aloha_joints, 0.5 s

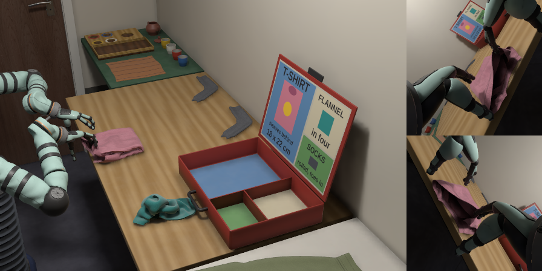R joints 60 46 -44 139 59 -116 95, 487 -83 840, 30 0 -96, 90 34 28, 78, tips 13 -6 105, 18 85 106, 3 85 106. L joints 78 49 -63 135 54 -109 107, 507 48 851, 38 0 -93, -87 35 -35, 78, tips 13 6 104, 18 -85 106, 3 -85 105. Torso joints 123. Base. Camera 272 -1792 1882, 32 80 -51, 92 -38 -2
[1.368, 0.853, -1.099, 2.350, 0.951, -1.911, 1.868, 0.97, 0.013, 0.006, 0.104, 0.018, -0.085, 0.106, 0.003, -0.085, 0.105, 1.045, 0.802, -0.769, 2.427, 1.024, -2.017, 1.651, 0.97, 0.013, -0.006, 0.105, 0.018, 0.085, 0.106, 0.003, 0.085, 0.106, 0.123, 0.000, 0.000, 0.000]

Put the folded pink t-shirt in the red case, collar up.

[1.368, 0.853, -1.100, 2.350, 0.950, -1.911, 1.868, 0.96, 0.013, 0.006, 0.105, 0.018, -0.085, 0.106, 0.003, -0.085, 0.105, 1.042, 0.798, -0.767, 2.442, 1.101, -2.067, 1.695, 0.97, 0.013, -0.006, 0.105, 0.018, 0.085, 0.106, 0.003, 0.085, 0.106, 0.123, 0.000, 0.000, 0.000]
